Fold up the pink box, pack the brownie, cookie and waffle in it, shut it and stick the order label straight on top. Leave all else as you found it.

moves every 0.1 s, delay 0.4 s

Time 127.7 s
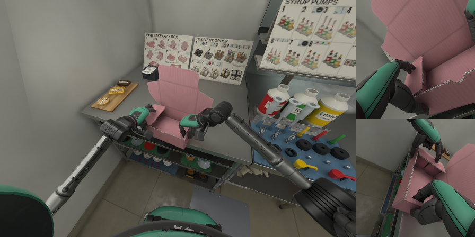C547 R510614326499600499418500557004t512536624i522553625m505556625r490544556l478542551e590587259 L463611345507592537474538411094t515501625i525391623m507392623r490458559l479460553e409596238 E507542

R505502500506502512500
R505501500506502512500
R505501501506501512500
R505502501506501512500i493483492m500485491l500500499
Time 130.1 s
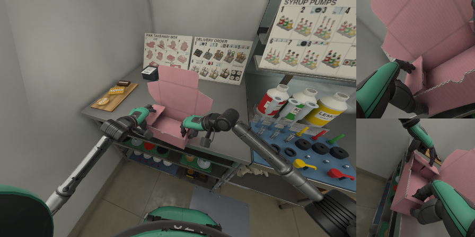C547 R510614327492600505419490559003t513536624i525552625m504556625r490542553l478542550e592588255 L463611346507592537474538411094t515500625i525391623m507392623r490458559l479460553e409596239 E507542

hold
R503506502502500504500
R504505501505500508500
R504505501507500510500
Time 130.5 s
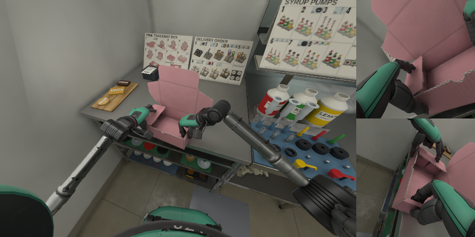C547 R509614327502600496419504558003t512535624i524551625m504555623r490543556l478542550e589586261 L463611345507592537474538411094t515500625i525391623m507392623r490458559l479460553e409596239 E507542

R504505501507500511500
R504505501507500511500
R504505501506501511500
R505505501506501511500
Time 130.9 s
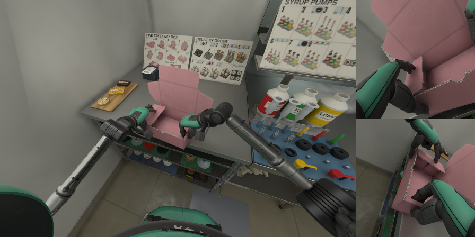C547 R510614327497600500419497558003t512535624i524551625m504555623r490543556l478542550e591587258 L463611345507592537474538411094t515500625i525391623m507392623r490458559l479460553e409596239 E507542

R505504501507501511500
R504504501507501511500i494480490
R504504501506500512500
R504503501507500512500i494479489m501483490
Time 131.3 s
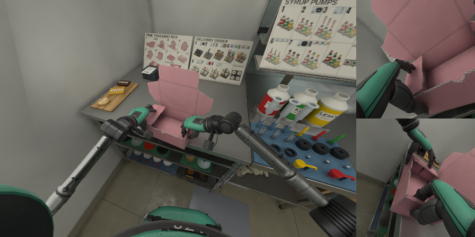C547 R510614326482598511420479557003t512535624i525551625m504555624r490543557l478542551e595589249 L463611345507592537474538411094t515501625i525391623m507392623r490458559l479460553e409596239 E507542

R504503501507501512500
R504503501508501512500i495479490
R504502500508500512500t510531486i495478489m497485491
R503502500505500509500
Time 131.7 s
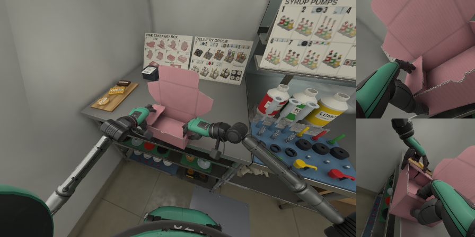C547 R510614326467592521425462554004t512536624i523553626m504557625r490543556l478542550e599590241 L463611345507592537474538411094t515501625i525391623m507392623r490458559l479460553e409596239 E507542

R502502501502499505500
R501501503498499499500t511530487i495475489m499483489
R500501504494499494500
R499502504492499491500
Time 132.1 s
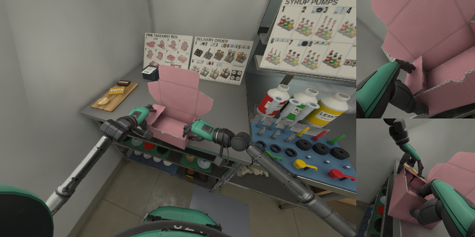C547 R511614326457585530431447550006t513536624i525558626m508557626r490543556l478542550e601590235 L463611345508592537474538411094t515501625i525391623m507392623r490458559l479460553e409596238 E507542

R498503503491499489500i494476489m495485491
R498503503490499488500
R498504504490499487500m497483490
R498506505489499486500t511530486i495478489m501481489
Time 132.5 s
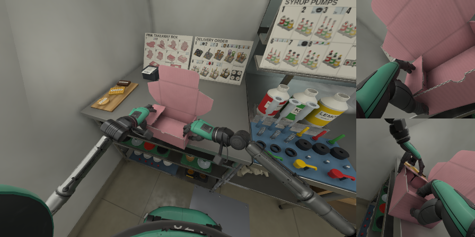C547 R511614326462589526428454553004t513537623i524555625m510557625r490543556l478542550e600590238 L463611345507592537474538411094t515501625i525391623m507392623r490458559l479460553e409596239 E507542

R498507505489499486500
R498508505488500486500i495479489m500483489
R499507505489500486500t511532485i496481490m501484490
R500507504493500491500
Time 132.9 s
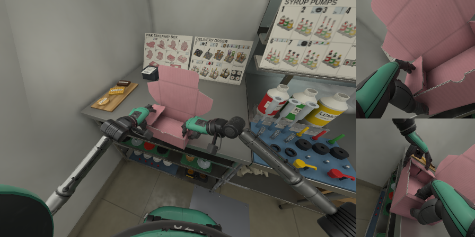C547 R510614326479597513421476557004t513537624i524553626m504557625r490543555l478542550e596589248 L463611345507592537474538411094t515501625i525391623m507392623r490458559l479460553e409596239 E507542

hold
R503507502498500499500
hold
hold
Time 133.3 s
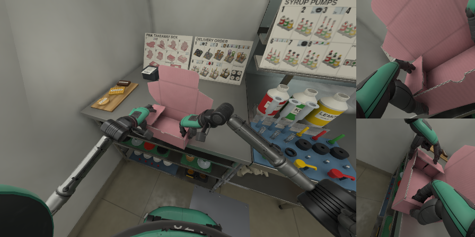C547 R509614327499600498418501558003t513534624i523551625m504554623r490543556l478542550e590586260 L463611345507592537474538411094t515501625i525391623m507392623r490458559l479460553e409596239 E507542

R503508502t510528489i496486493m502489495
R503511502t509523492i497489495m502491496
R503514502t508519493i498491496m502494497
R502516501t508517495i498493497m500496499
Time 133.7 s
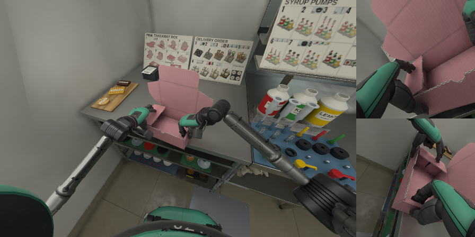C547 R509614327502600496418504557003t513534624i524550624m503554623r490543556l478542550e589586262 L463611345507592537474538411094t515501625i525391623m507392623r490458559l479460553e409596239 E507542

R502517501t503515495i498496498m500498500
R502517501t503514496
R502518501t503513496i500496499m500498500
hold
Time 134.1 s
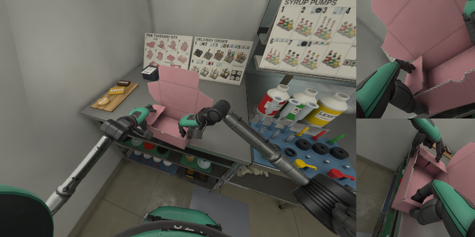C547 R509615327502600496418504558004t513534624i524551625m506554622r490543556l478542550e589586262 L463611346507592537474538411094t515500625i525391623m507392623r490458559l479460553e409596239 E507542

R502518501t503512497
Ri499497499m500499500
R503519501
Rt502512497
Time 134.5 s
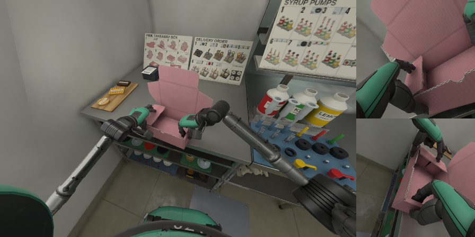C547 R509615327503600497418504557005t513533624i524551625m506555624r490544555l478542550e589586262 L463611346507592537474538411094t515500625i525391622m507392623r490458559l479460553e409596239 E507542

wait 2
Lm499513503r500500501l500500501
Lt500502500i499510504m499510503r500501503l500500502
Lt500507499i499508503m499507502r500502504l501502503
Lt500509499i499507503m499506503r500502504l501501505
Li498509503m499508503r500501503
Li498510503m499509503r500500502
Li498512504m499511503r500500502l500500501
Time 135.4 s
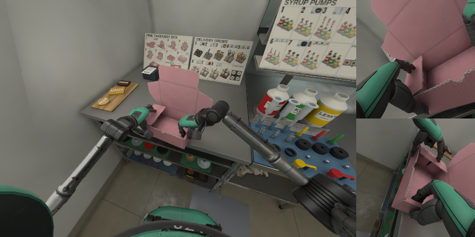C547 R509615328503600498418504557006t513533625i523551625m507555624r490543554l478542550e589586262 L463611346507593537474538411095t515500625i525390622m507391623r490459560l478460554e409596239 E507542

Li498514504m499512503r500499501
Li498515504m498513503
Li498515504m498514503
Li498516504m499514503
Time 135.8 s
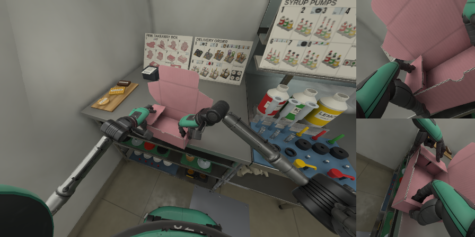C547 R509615328503600498418504557006t513533625i523551625m507555624r490543554l478542550e589586262 L463611346507592537474538411096t515509624i525390622m507390623r490460565l479461559e409596239 E507542

Li498516503m499515503
R503519500 Li498516503m499515503
R503520500 Lm499516503
Li498517504m499517503
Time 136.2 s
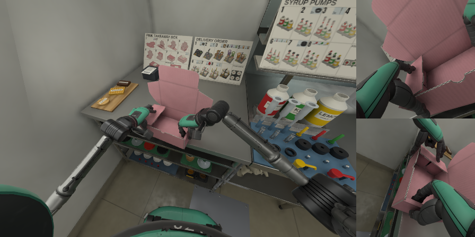C547 R509615327503600498418504557006t513533625i523551625m507555624r490543554l478542550e589586262 L463611346507592538474538411096t515509624i524393624m506393624r490460566l479461559e409596239 E507542

Li498518504m499518503
Li499518505
R503521500 Li499519505m498519503
Li499520505m498520503
R503520500 Li498521504m498521502
hold
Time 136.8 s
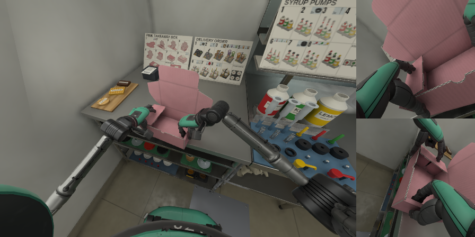C547 R509615327503600498418504557006t513532625i523551625m507555624r490543554l478542550e589586262 L463611346507592538474538411096t515509624i524393623m507393625r490460566l479461559e409596239 E507542

Li499521504m498521501
Li499521504m498522501
Li499522504
hold
Lm499522501
R503518500t503519494i499494497m499496498r500499503l501499501 Li499523504m499523501
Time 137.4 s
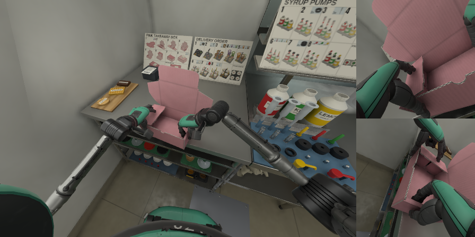C547 R509615327503600498418504557006t513532625i523551625m507555624r490543554l478542550e589586262 L463610346507592538474539412096t515509624i523395624m506395625r490460566l479461559e409596240 E507542

R503515501t504528489i497490495m499492495 Li499523505
R502512501t505531488i497488495m499490495r500500502
R502510502497501500500t505530487 Li499523505m499524501
R501509502496501499500 L498522500i499523504
R501508502496501498500i497488494
R501508503496500496500t505529488l500501500 L498522499m499522500
R500508503495500495500
R500508502496500496500 L498521499
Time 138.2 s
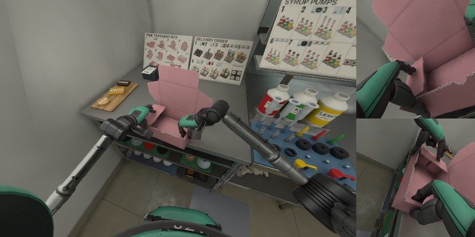C547 R509615327504600497418506557004t513534624i524551625m506554624r490543555l478541551e588586262 L463610346508592538474539412096t515509624i524397625m506397625r490460566l479461559e409596239 E507542

R501507502 Lm499521500
hold
Li498521503m499520500
hold
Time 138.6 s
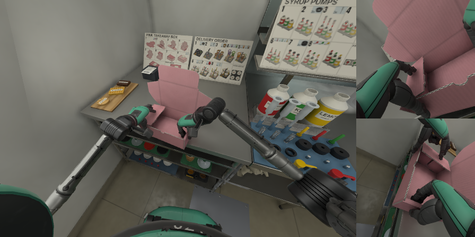C547 R509615327510599493419513557004t514534624i525551625m506554624r490543555l478542551e586585265 L463610346507592538474539411096t515509624i524398625m506398625r490460566l479461559e409596239 E507542

Lm499519500
hold
R501509502t504525490i496490495m499493496 Lm500518501
R501511502t504522492i496491496m500494497 Li498520503
R501514502t504520493i497492497m500495498
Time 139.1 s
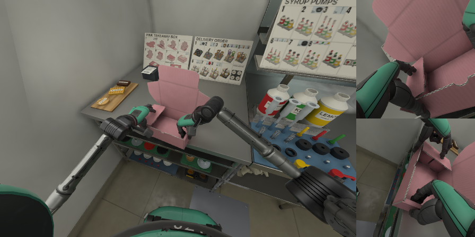C547 R509615327512599492419514557004t514534624i525551625m506554624r490543556l478542551e586584265 L463610346507592538474538411095t515509624i524398625m506399625r490460566l479461559e409596239 E507542

R501517502t504518494i498493497m500496499 L498521499m500518501
R502518501t503517494i498495498m499497499
R502519501t503517495 Lm500518501
R502520501t503516496i499496499m500498500
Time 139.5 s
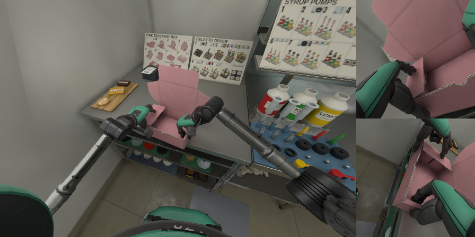C547 R509616327512599492419514557004t513534624i524551624m506554623r490543555l478542551e586584266 L463610346507592538474538411096t515509624i524398625m506398625r490460566l479461559e409596240 E507542

R503520501m500499500 Lm500518501
R503520500i499497499
R503521500
Rt503516495 Li498521504m500518501
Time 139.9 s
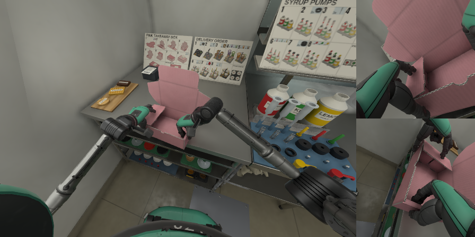C547 R509616327512599493419514557005t513532625i523550624m506553623r490543554l478542551e585585266 L463610346507592537474538411096t515509624i524397625m506398625r490460566l479461559e409596240 E507542

R503521500497501501500
Lm500517501
hold
hold
R503518500t501508498i500499499r500500502
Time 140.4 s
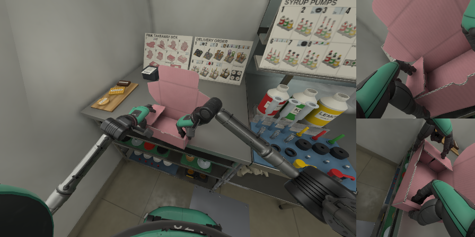C547 R509617328513599493419514557006t514531625i523549624m506553623r490543553l478542551e585585266 L463610346507592537474538411096t515509624i524397625m506398625r490460566l479461559e409596240 E507542

R504515500498501503500t499500500i500499500r500500501
R504513500t500499500i500501500m500501500
R504510500499501503500t500499500i500502500m500502500r500500501 Lm500517501
R504507500499501503500t501499500i500503500m500503500r500500501 Li497521503
R504505500499501504500t501498499i500503500m500504500
R504503501t501497499i500503500 Lm500516501
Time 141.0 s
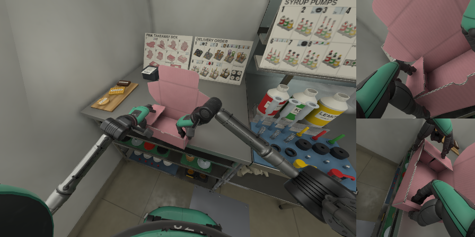C547 R509617328512599493419514557007t513529625i523550624m506553623r490543552l478542551e585585266 L463610346507592537474538411096t515509624i524397625m506397625r490460566l479461559e409596240 E507542

R504501501500501503500t500498500
R504499501501501503500t500500501 L498520499m500515501
R503499502501500503500t500502500 Li497520503
R502500503 Lm500514501
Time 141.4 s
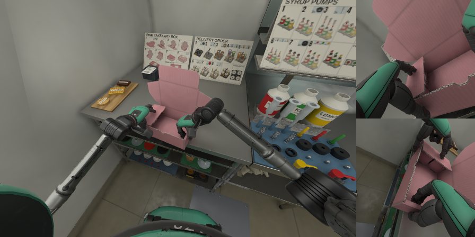C547 R509616327510599493419512557012t514527625i523552624m506556623r490543553l478542551e586585264 L463610346507592538474538411096t515509624i524398625m506398625r490460566l479461559e409596239 E507542

hold
hold
hold
Li497519503m501513501
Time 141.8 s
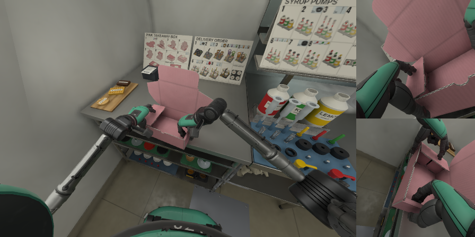C547 R509615327507600494419509557015t514526625i523554624m506558623r490543553l478542551e587585263 L463610346507593537474538411095t515509624i524398625m506399625r490460566l479461559e408596239 E507542

Lm501513502
Lm501512502
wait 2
Rt500502500i500506501m500502501r500499502l500499501 Li497519504m501512502
R500503502t501503500m500503502r500498505l501497503
Ri501506501m500503502r500498509l501498506 Lm501512502
R500503502t501502500m500502501l501499504
Rr499499506 Lm501511501
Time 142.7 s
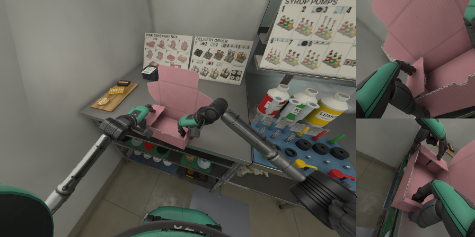C547 R509615327506600494418508557014t514527624i523555624m506558623r491543553l478542551e588585263 L463610346507593537474538411096t515509624i524398625m506398625r490460566l479461559e408596239 E507542

Rl500500502 Li497518503
Rr499500505
Rr500500505 L498520501491501502500i497518503
Rr500500506 L496520501491505502500m501510501
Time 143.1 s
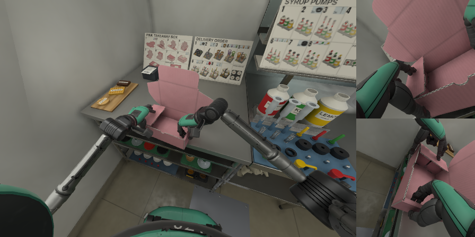C547 R509615327506600494418508557016t515530624i524562625m506561625r491540560l478540556e588585263 L463610346507593537474538411096t515509624i524398626m506398626r490460566l479461559e408596239 E507542

Rr500501506 L494519502492508502500i498517502
L494519502492509502500i498515502m502509501
L494519502492509503500i498514502m502508501
L494519502492509503500i498512501
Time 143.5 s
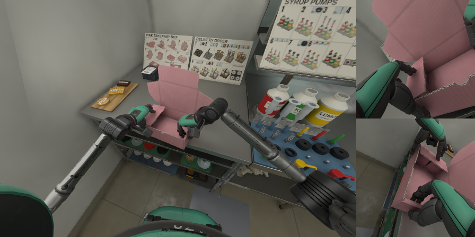C547 R509614327506600495418508557016t515531624i524562626m506561625r490539563l478540558e588585263 L463610346508593537472537411095t515509624i523399626m506399626r490460566l479461559e408596240 E507542

L494518502492509502500i498510501m502507501
L494518502493509502500i498510501m502506501
Rr500501504 L496517502493507502500m501507502
L498517501
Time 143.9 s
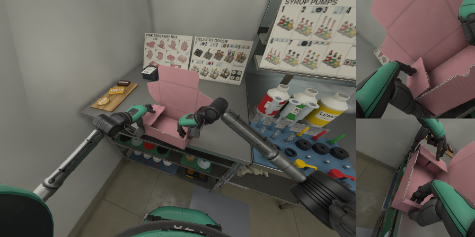C547 R509614327506600495419508557016t515530625i524562626m506561625r490540565l478540558e588585263 L461609347513593535461537416094t515509624i523399626m506400625r490460566l479461559e401591242 E507542

Li499510503
Rt500501500 L500517501
Lm500508503
Li500511503
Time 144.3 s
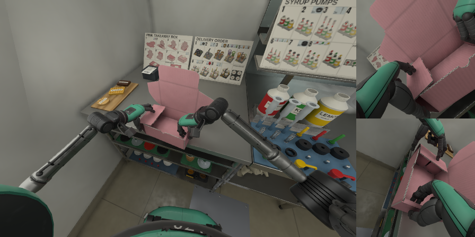C547 R509614327506600495419508557017t515530625i524562626m506561625r490540565l478540558e588585263 L459610347517593532452537420096t515509624i523398625m507397625r490460566l479461559e395585244 E507542

Rr500501503
R501508502t500506500i500495500m500496500r500500502l501499502
R501509502r500500501
R502510502t500501500i500494500m500495500
Ri500494500m500495500 Li500510502
Ri500494500m500495500
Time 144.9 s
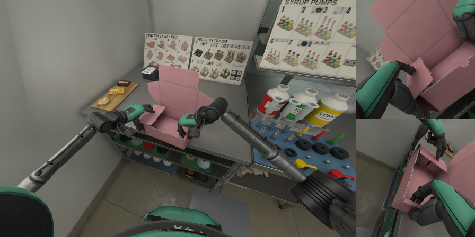C547 R509614327506600495419508557016t515531625i524562626m506561625r490540565l478540558e588585263 L459610347518593532452537420096t515509624i523397625m507397626r490460566l479461559e395585244 E507542

Rt500504499m501500500 Lm499508501
R502509501498501501500t502518495i498494497m500495497r500500501l500501499
Rt503531488i497489494m499489493r500500499l500500497 Lm498508501
Rt505539481i496485491m498484490r500501498l501500497
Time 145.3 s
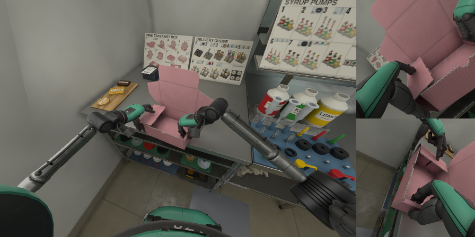C547 R510614327506600495418508557010t515531625i524555626m506556625r490541564l479539560e588585263 L459610347518593532452537420096t515509624i523398625m507397626r490460566l479461559e395584244 E507542

Ri496486493m499486492r500501498l501500497
R502508502t506538481r500501498l501501497 Li501510503
Ri499485493m497486493r500501498 Lm498507502
Rt507537482i501484492r500501498l500500498
